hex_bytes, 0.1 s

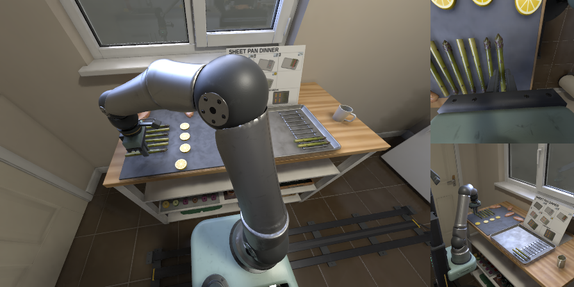R -277 464 339, 0 100 0, 17 0 -98, 13. Base. Head -8 51. Camera 518, 0 77 63, 100 0 0

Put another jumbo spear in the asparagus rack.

8F6803762800800800E9F800800800800800
